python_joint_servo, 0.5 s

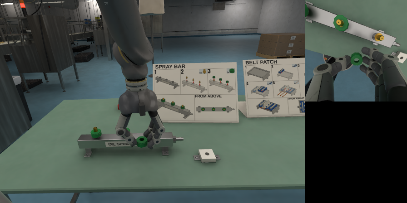R joints -7 25 5 122 -14 37 50, 498 88 119, 1 0 -100, 71 -70 1, 32, tips 0 -28 175, 30 23 177, 0 28 178, -30 23 177. Torso joints 838. Base. Camera 136 -179 458, 78 47 -42, 50 -86 -4
arm.servo_j([-0.119, 0.444, 0.091, 2.135, -0.244, 0.648, 0.878])
arm.gripper.move(0.032)
arm.move_thumb(0.000, -0.028, 0.175)
arm.move_index(0.030, 0.023, 0.177)
arm.move_middle(0.000, 0.028, 0.178)
arm.move_ring(-0.030, 0.023, 0.177)
torso.move(0.838)
base.move(0.000, 0.000, 0.000)

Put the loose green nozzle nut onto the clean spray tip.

arm.servo_j([-0.041, 0.508, 0.168, 1.908, -0.347, 0.855, 0.477])
arm.gripper.move(0.017)
arm.move_thumb(0.000, -0.023, 0.174)
arm.move_index(0.030, 0.022, 0.177)
arm.move_middle(0.000, 0.020, 0.176)
arm.move_ring(-0.030, 0.021, 0.177)
